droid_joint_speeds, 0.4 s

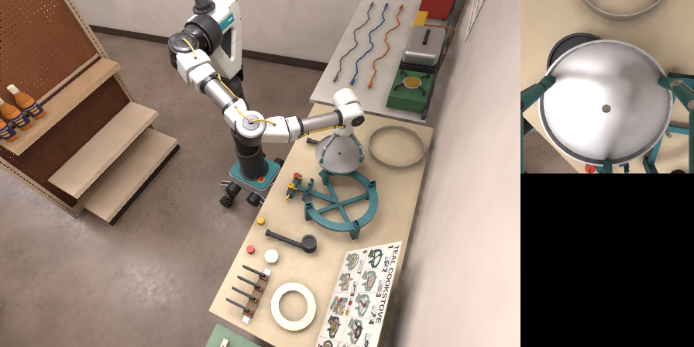R joints 69 22 -79 70 -109 85 -73, 585 -33 152, 0 0 -100, 50 -86 0, 175, tips 0 -96 198, 81 48 199, -82 48 198. Torso joints 525. Base. Camera 864 -825 1222, -41 41 -82, 83 54 -14

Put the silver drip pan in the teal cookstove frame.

[0.04, 0.20, 0.05, -0.32, 0.09, -0.07, -0.52, 0.00, 0.000, 0.000, 0.000, 0.000, 0.000, 0.000, 0.000, 0.000, 0.000, 0.000, 0.000, 0.000, 0.000]
